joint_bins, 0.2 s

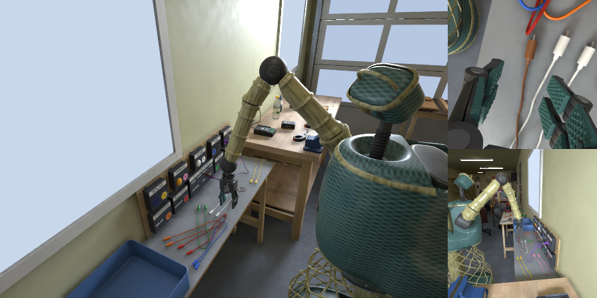R joints 138 1 10 121 -15 -19 -60, 617 -131 63, -1 4 -100, 99 -15 -1, 56. Torso joints 622. Base. Camera 325 843 942, 27 -84 -48, -96 -29 -2

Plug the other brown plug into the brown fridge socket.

126 128 128 127 127 129 127 127 128 128 128 128
